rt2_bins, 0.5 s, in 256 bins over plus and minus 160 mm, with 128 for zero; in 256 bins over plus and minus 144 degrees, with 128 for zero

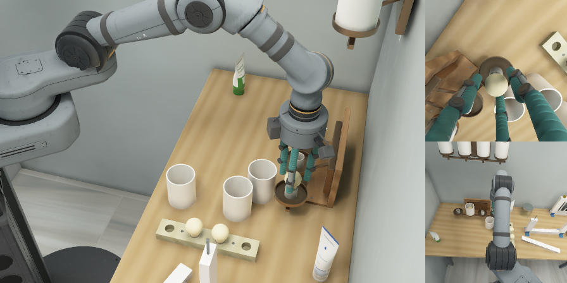R 583 -276 127, 0 0 -100, -67 -74 0, 51. Camera 120 -940 1010, 26 67 -70, 93 -37 0

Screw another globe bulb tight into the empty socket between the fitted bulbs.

0 87 122 163 128 128 155 154
